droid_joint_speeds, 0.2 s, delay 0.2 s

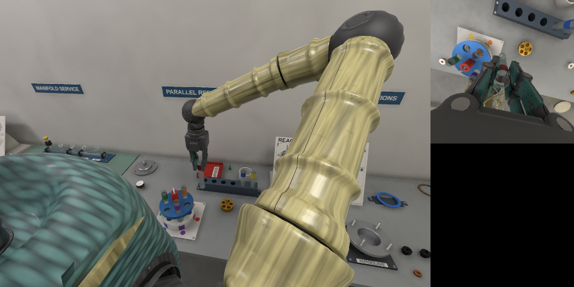R joints 120 20 58 114 -70 -62 -106, 613 47 280, 0 -1 -100, 12 -99 1, 20. Torso joints 747. Base. Camera 24 -238 789, 79 29 -54, 32 -95 -4

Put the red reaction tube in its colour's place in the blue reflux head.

[0.02, -0.16, 0.05, 0.14, -0.04, 0.09, 0.29, 0.92, 0.002, 0.000, 0.000, 0.00]
